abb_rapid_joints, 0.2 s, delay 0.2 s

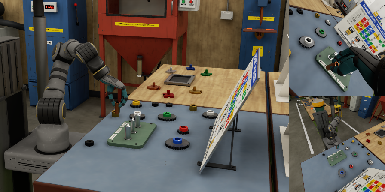R joints 77 -48 33 127 56 75 -60, 347 -27 97, 0 0 -100, 99 11 0, 10, tips 14 28 104, 20 50 105, 6 52 105. Torso joints 358. Base. Camera 818 -1370 558, -25 92 -29, 96 27 1
MoveAbsJ [76.6,-48.0,33.4,127.2,55.9,75.2,-59.6], vmax, fine, tool0;
g_MoveTo 9.9;
Set_thumb [14.0,28.3,103.7];
Set_index [20.1,49.7,104.7];
Set_middle [5.8,52.1,105.2];
Set_torso [357.6];
Set_base [0.0,0.0,0.0];

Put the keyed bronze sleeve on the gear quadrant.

MoveAbsJ [87.7,-30.4,46.6,109.2,51.6,69.8,-55.6], vmax, fine, tool0;
g_MoveTo 0.0;
Set_thumb [13.9,38.3,100.6];
Set_index [19.1,45.6,103.3];
Set_middle [5.4,43.9,101.9];
Set_base [0.1,-0.1,0.0];
